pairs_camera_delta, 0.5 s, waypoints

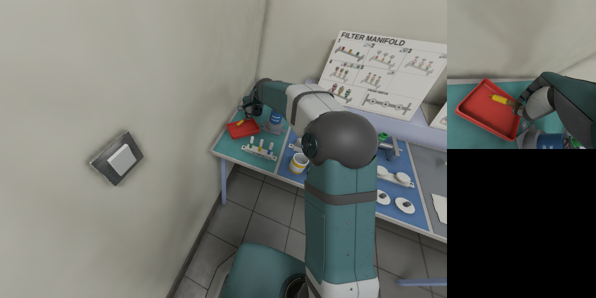R 115 -155 803, 7 61 79, -21 -76 61, 0, tips 15 36 124, 16 57 125, 6 45 63. Base. Camera 616, 0 -63 -78

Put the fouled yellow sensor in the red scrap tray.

position x=+0 y=+11 z=+14 rotation rx=+0.2 ry=+0.0 rz=-0.1 grip=+1 thumb thumb_x=+5 thumb_y=+24 thumb_z=-10 index index_x=+4 index_y=-23 index_z=-10 middle middle_x=+0 middle_y=+0 middle_z=+0 | base forward=+0 left=+0 turn_left=+0.0
